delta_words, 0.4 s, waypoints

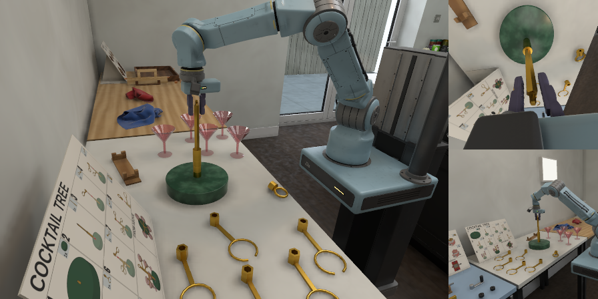R -82 265 804, 0 100 -1, 92 1 39, 23. Camera 524, 1 43 90, 100 -3 0

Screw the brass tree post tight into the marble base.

R right 8 up 1 near 6 ccw 55 tipleft 1
